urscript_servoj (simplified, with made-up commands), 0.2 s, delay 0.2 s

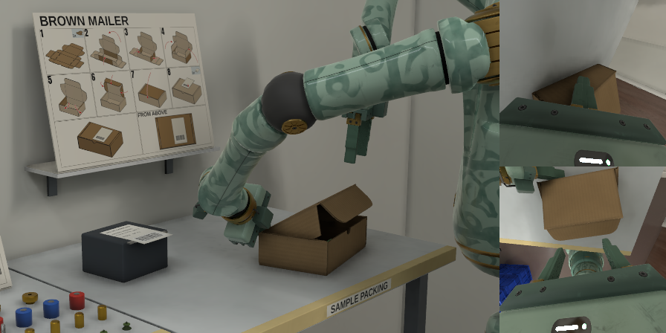R joints 134 6 -128 122 120 -56 112, 352 -39 1017, 11 -2 -99, 4 -100 2, 71. L joints 82 14 -125 56 -14 51 144, 518 -4 846, -10 -81 -58, -7 -57 82, 0. Torso joints 358. Base. Camera -97 1425 1280, 41 -89 -19, -91 -42 1
right: servoj([2.3354, 0.1102, -2.2321, 2.1362, 2.0864, -0.9748, 1.9531])
right: rq_move(91)
left: servoj([1.4283, 0.2446, -2.1903, 0.9709, -0.2504, 0.8843, 2.5073])
left: rq_move(255)
set_torso([0.358])
set_base([0.000, 0.000, 0.0000])

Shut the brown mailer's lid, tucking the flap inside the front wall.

right: servoj([2.3322, 0.0587, -2.2579, 2.2191, 2.0054, -0.8805, 2.1377])
left: servoj([1.4287, 0.2435, -2.1910, 0.9705, -0.2504, 0.8835, 2.5088])
